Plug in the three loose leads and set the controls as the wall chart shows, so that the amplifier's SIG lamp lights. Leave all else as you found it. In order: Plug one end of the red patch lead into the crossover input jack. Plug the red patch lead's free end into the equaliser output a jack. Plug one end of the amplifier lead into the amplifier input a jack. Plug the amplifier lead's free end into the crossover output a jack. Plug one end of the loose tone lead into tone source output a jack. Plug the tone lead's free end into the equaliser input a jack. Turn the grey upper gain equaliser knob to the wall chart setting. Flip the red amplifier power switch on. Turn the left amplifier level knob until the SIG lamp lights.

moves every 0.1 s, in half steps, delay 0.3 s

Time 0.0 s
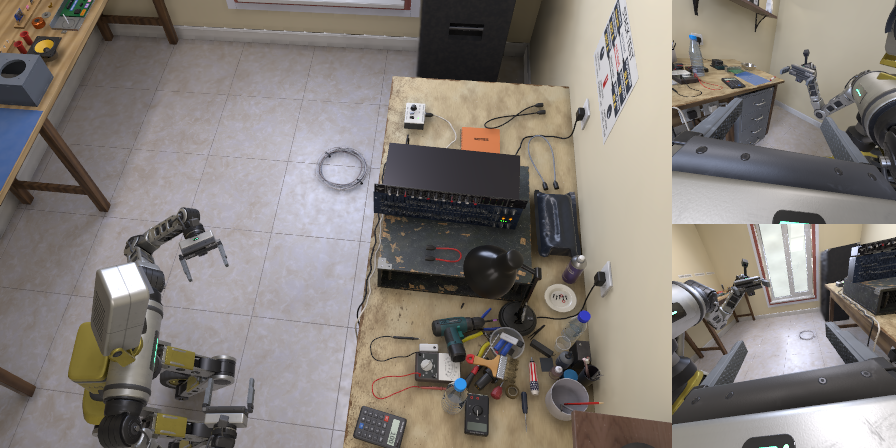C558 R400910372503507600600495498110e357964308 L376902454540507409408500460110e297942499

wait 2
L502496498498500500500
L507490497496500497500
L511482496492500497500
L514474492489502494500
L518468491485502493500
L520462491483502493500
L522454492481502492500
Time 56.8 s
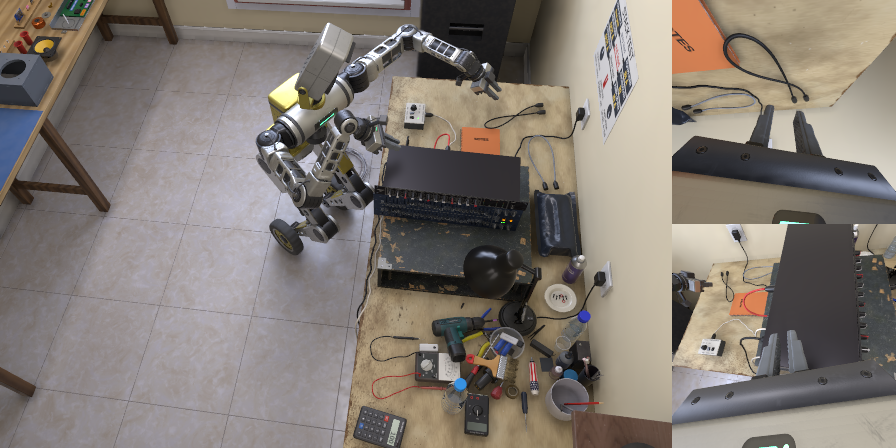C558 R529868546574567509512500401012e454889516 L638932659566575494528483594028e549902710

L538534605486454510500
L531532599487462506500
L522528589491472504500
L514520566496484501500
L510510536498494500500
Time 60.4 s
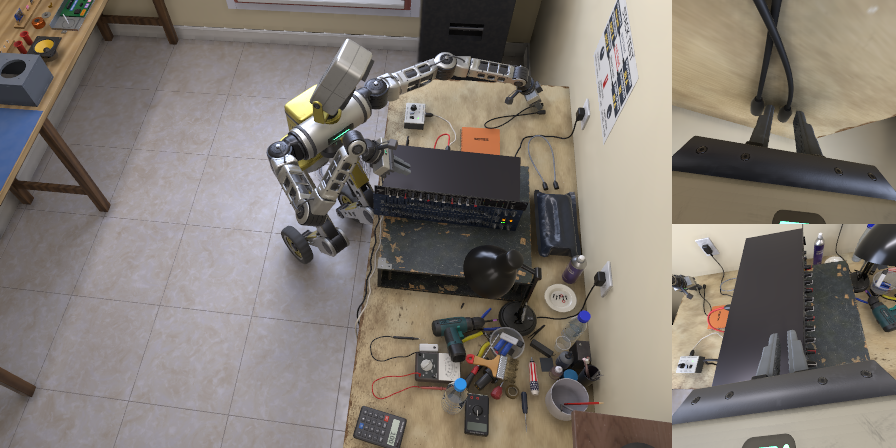C558 R536868522574567501502500400012e458889499 L682957663554584508485500599028e581904669

hold
L500500500500500500471
hold
L500500500
hold
hold
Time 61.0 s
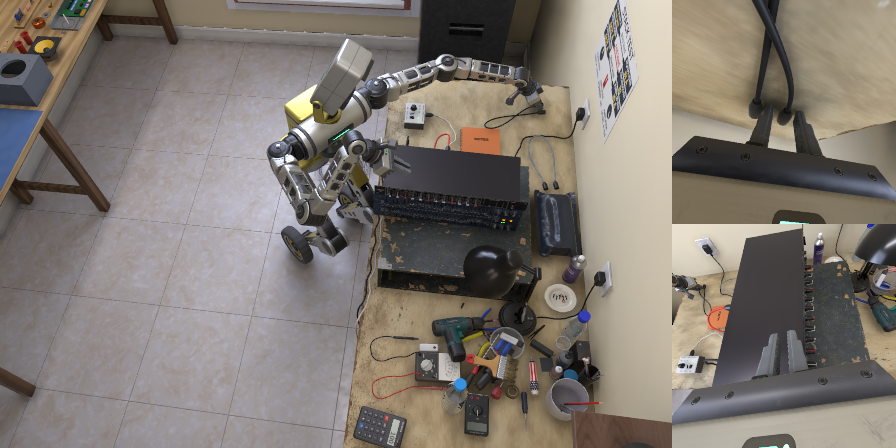C558 R536868522574567502502500400012e458889499 L683958663554584508485500599017e582904668

hold
hold
hold
L498500502
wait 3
L496486497
L493470493500504500500
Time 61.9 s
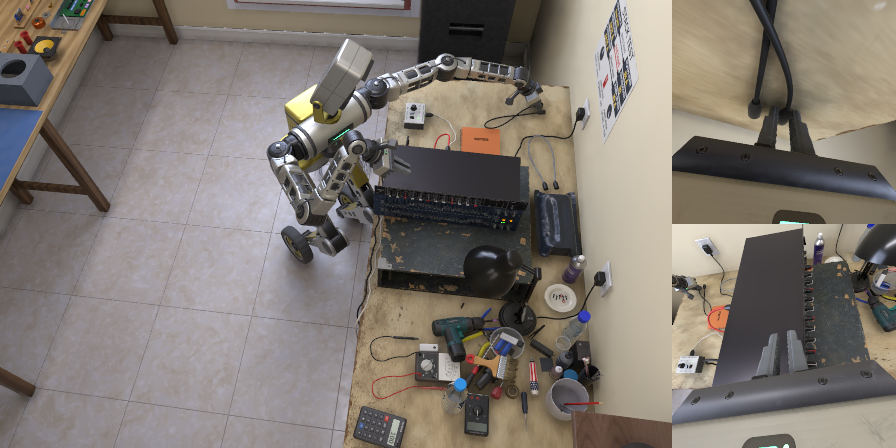C558 R536868522574567502502500400012e458889499 L682958663554584508485500599016e582904668

L482448487500516500500
L467432478500528498500
L451426467498538498500
L437430458498546498500
L426442450500550498500
L419454444500550500500
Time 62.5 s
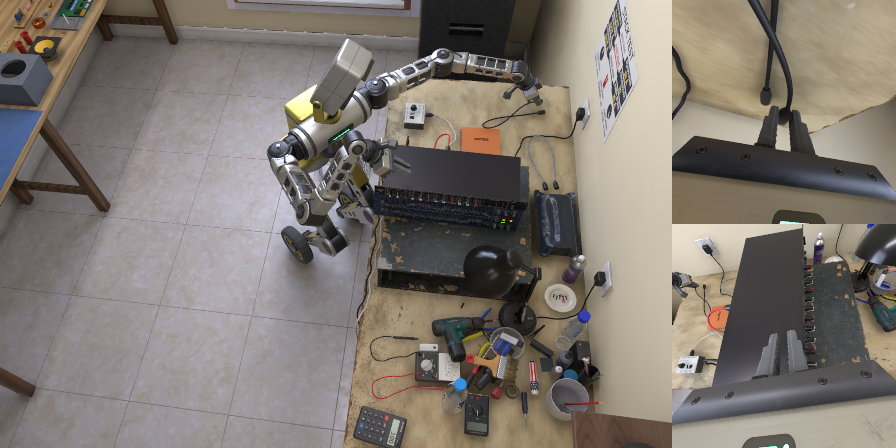C558 R536868522574567502502500400012e458889499 L677946659555583500500500600016e576902679

L412466439498548500500e458514539
L406476438498546500500e461516538
L404484438498544500500e461514534
L404490438498544500500e464514528
L402494435498542500500e469514523
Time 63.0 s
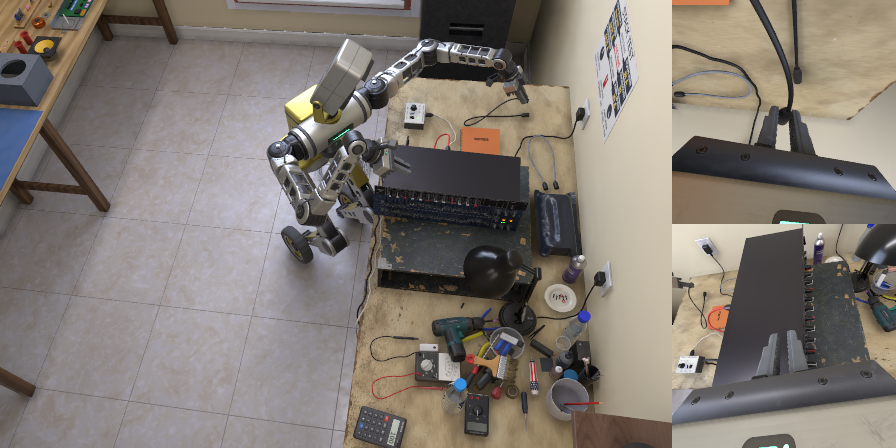C558 R536868522574567502502500400012e458890499 L655932645552582476543499590016e564905692

L400500435498542502500e472512519
L398504435498540502500e477510514
L398506435498540502500
L398508435498540500500
L398510437498540500500
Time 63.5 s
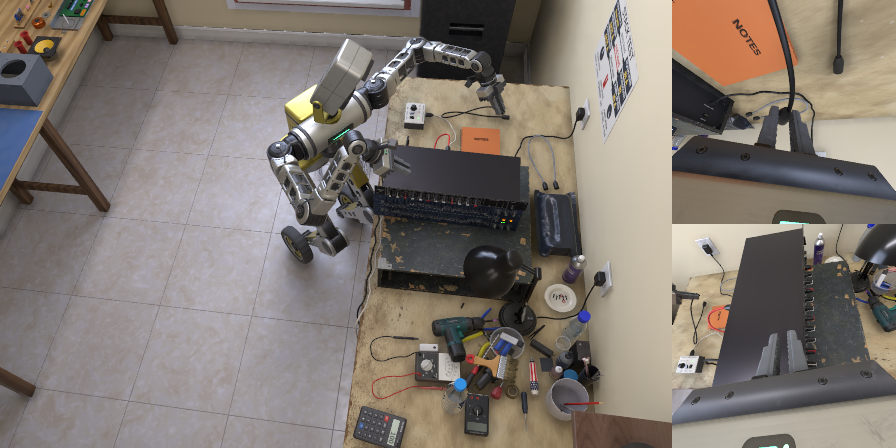C558 R536868522574567502502500400012e458889499 L629930629540581457574499567016e555908699

L398510437498540502500e493508505
L400512437498540502500e503508496
L404512438498540502500e509502494
L407512440498540502500e516494489
L407514440498542502500e523492484
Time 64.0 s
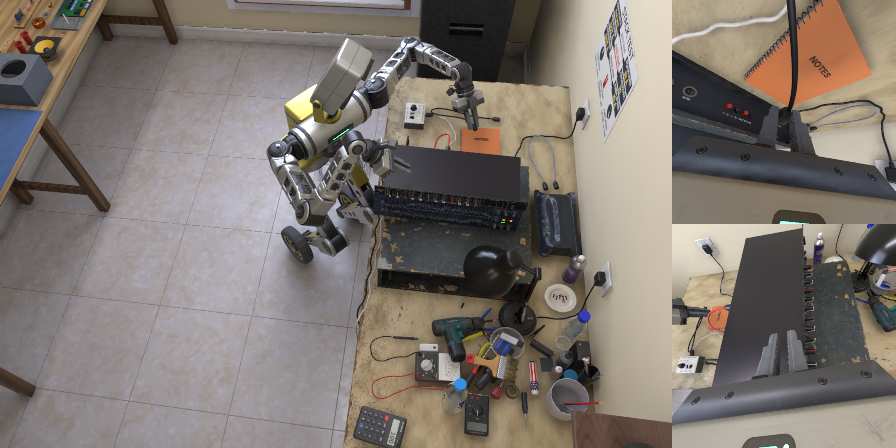C558 R536868522574567501502500400012e458889499 L601932611522580444593499535016e552910700

L408512438498542500500e533492477
L413512441498536500500
L424510449498528502500
L446508464500518502500
L467504478500508500500
